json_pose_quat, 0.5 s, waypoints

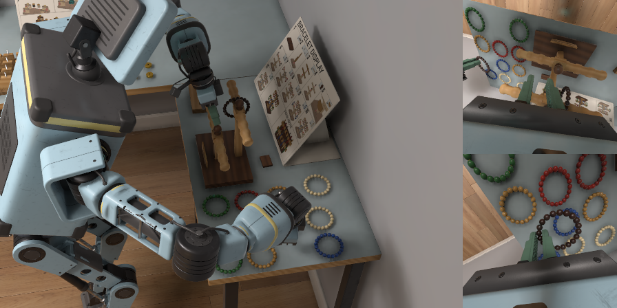R 533 -361 76, 5 24 -97, 30 92 24, 11. L 439 -13 229, 22 -22 -95, 16 97 -19, 25. Base. Camera 92 -1253 1481, 21 64 -74, 96 -29 1
{"right": {"position": [0.533, -0.361, 0.076], "rotation": [0.007, 0.154, 0.981, 0.122], "gripper": 0.011}, "left": {"position": [0.439, -0.013, 0.229], "rotation": [0.119, 0.070, 0.985, -0.103], "gripper": 0.025}, "base": [0.000, 0.000, 0.000]}

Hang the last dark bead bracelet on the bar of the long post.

{"right": {"position": [0.478, -0.264, 0.144], "rotation": [0.020, 0.186, 0.911, 0.366], "gripper": 0.006}, "left": {"position": [0.419, -0.161, 0.223], "rotation": [0.080, 0.095, 0.944, -0.305]}}
